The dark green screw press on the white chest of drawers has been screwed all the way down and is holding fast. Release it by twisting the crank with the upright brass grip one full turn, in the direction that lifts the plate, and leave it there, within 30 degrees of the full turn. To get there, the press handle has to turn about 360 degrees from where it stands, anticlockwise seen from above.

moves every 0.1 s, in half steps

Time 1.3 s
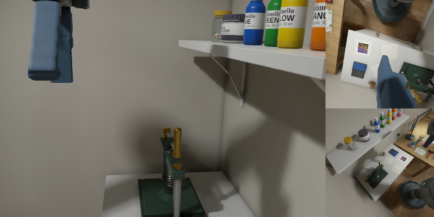C514 R466516369499600500487500599090e375422369

R497498501500500500460
R503504511500498496500
R508514529500494488500
R518528554501488479500
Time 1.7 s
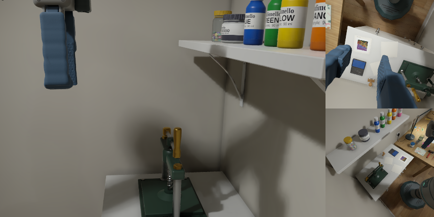C514 R467518373504600500484500599050e375422369

R528538576503482473500
R533546591503480469500
R535548595506480468500
R535548595509482468500
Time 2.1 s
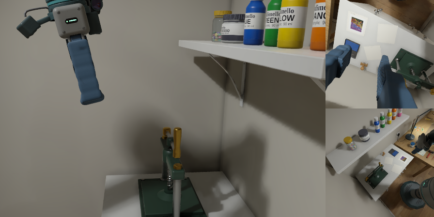C514 R474528390523597504471503596050e375422370

R536548593511484467500
R535548595511484467500
R533548594512484470500
R535548595514484471500
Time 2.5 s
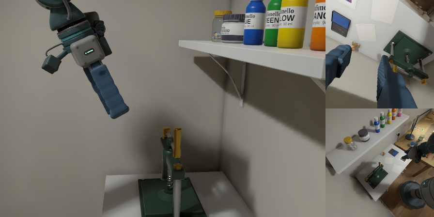C514 R480537407540591513463504593050e381422373

R536548593515486472500
R536548593517488473500
R536550593516490475500
R534546585515490476500
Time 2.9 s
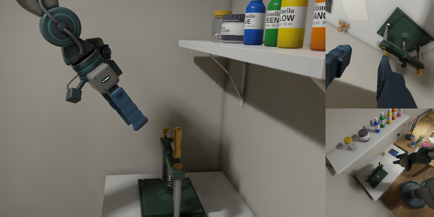C514 R489549427555579526455502589050e394425381

R529538575513492480500
R521530558511494486500
R517522541509496489500
R511512524507498493500
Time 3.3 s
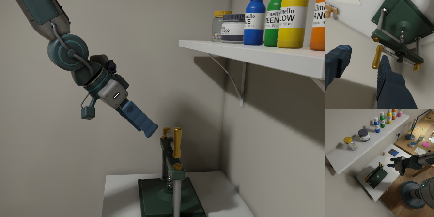C514 R493555437560573533452500588050e405430389

hold
hold
hold
hold
hold
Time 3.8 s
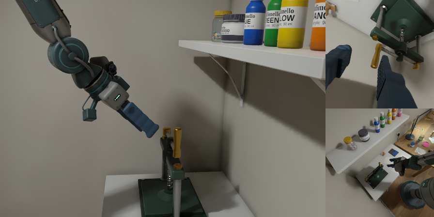C514 R494555439561571534452500587050e406431390

hold
hold
R498496496
hold
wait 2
